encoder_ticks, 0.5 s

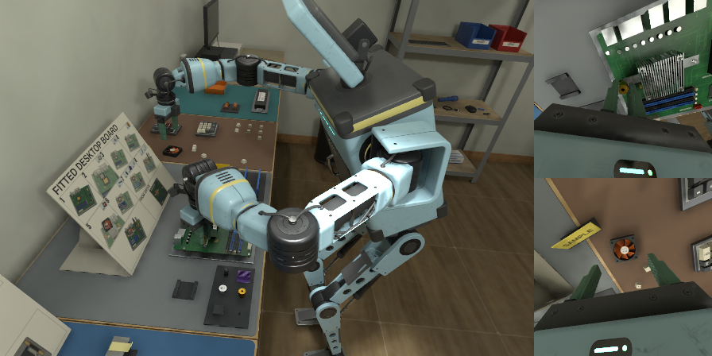R joints 118 35 -100 50 -83 85 -143, 652 -378 98, 0 0 -100, -40 -92 1, 82. L joints 107 36 -89 97 83 -87 -164, 519 174 59, 0 0 -100, -70 -71 0, 15. Torso joints 417. Base. Camera 492 896 764, -15 -81 -57, -99 14 7
3386,2451,908,2612,1103,3010,422,82,3265,2463,1040,3150,2990,1054,183,15,417,0,0,2048

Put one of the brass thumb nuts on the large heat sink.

3388,2452,908,2615,1103,3011,423,82,3259,2464,1048,3152,2984,1050,506,30,416,0,0,2048
